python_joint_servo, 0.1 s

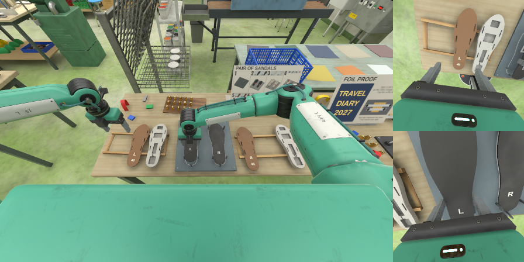R joints 76 13 -106 101 72 -74 92, 458 33 871, -1 0 -100, 1 -100 0, 70. L joints 105 71 -118 123 -94 76 -131, 455 358 1012, -1 0 -100, -4 -100 0, 86. Torso joints 727. Base. Head 0 57. Camera 126 2 1505, 55 0 -84, 0 -100 0
right.servo_j([1.329, 0.233, -1.853, 1.769, 1.265, -1.296, 1.606])
right.gripper.move(0.070)
left.servo_j([1.825, 1.247, -2.055, 2.154, -1.637, 1.327, -2.283])
left.gripper.move(0.086)
torso.move(0.727)
base.move(0.000, 0.000, 0.000)
head.move(0.000, 0.991)

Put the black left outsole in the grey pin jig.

right.servo_j([1.325, 0.235, -1.854, 1.767, 1.260, -1.291, 1.603])
right.gripper.move(0.064)
left.servo_j([1.825, 1.248, -2.055, 2.153, -1.637, 1.326, -2.285])
